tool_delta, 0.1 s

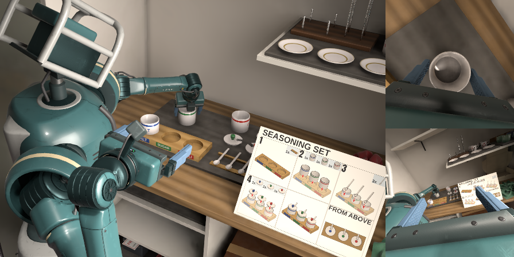R -45 519 753, 45 15 88, 88 11 -46, 110. L 17 1032 1704, -7 90 44, 98 0 18, 87. Base. Camera 1089, 2 55 84, 100 -4 0

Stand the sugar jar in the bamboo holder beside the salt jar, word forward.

L500500500500500500477 B500500500
